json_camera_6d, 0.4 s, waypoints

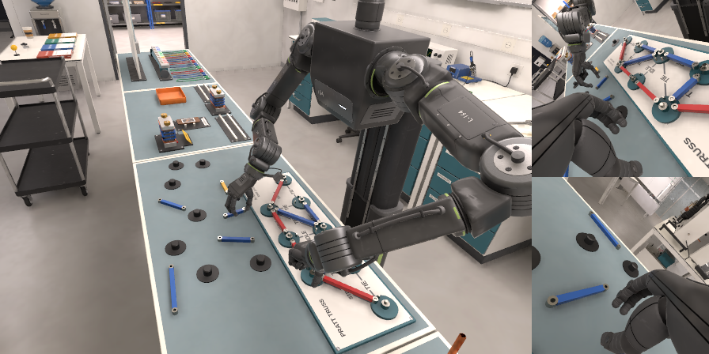R -78 102 1043, -3 84 54, -85 26 -45, 31, tips 13 18 105, 20 61 105, 5 61 105, -9 34 56, -18 33 50. L 96 217 754, -3 83 56, 34 53 -77, 43, tips 12 -11 104, 20 -68 106, 5 -67 105, -8 -34 56, -18 -33 50. Base. Camera 737, 3 -83 -55
{"right": {"position": [-0.078, 0.102, 1.043], "rotation": [0.523, 0.475, -0.708, -0.852, 0.262, -0.454], "gripper": 0.031, "thumb": [0.013, 0.018, 0.105], "index": [0.020, 0.061, 0.105], "middle": [0.005, 0.061, 0.105], "ring": [-0.009, 0.034, 0.056], "little": [-0.018, 0.033, 0.050]}, "left": {"position": [0.096, 0.217, 0.754], "rotation": [0.938, -0.166, 0.304, 0.345, 0.532, -0.773], "gripper": 0.043, "thumb": [0.012, -0.011, 0.104], "index": [0.020, -0.068, 0.106], "middle": [0.005, -0.067, 0.105], "ring": [-0.008, -0.034, 0.056], "little": [-0.018, -0.033, 0.050]}, "base": [0.000, 0.000, 0.000]}

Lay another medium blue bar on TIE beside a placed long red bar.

{"right": {"position": [-0.133, 0.021, 1.172], "rotation": [0.425, 0.506, -0.751, -0.905, 0.211, -0.370], "gripper": 0.031, "thumb": [0.013, 0.018, 0.104], "index": [0.019, 0.061, 0.105], "middle": [0.005, 0.060, 0.105], "ring": [-0.009, 0.034, 0.056], "little": [-0.018, 0.033, 0.051]}, "left": {"position": [0.097, 0.217, 0.754], "rotation": [0.938, -0.168, 0.302, 0.344, 0.532, -0.774], "gripper": 0.043, "thumb": [0.013, -0.011, 0.104], "index": [0.020, -0.067, 0.105], "middle": [0.005, -0.068, 0.105], "ring": [-0.008, -0.034, 0.056], "little": [-0.018, -0.033, 0.050]}, "base": [0.000, 0.000, 0.000]}
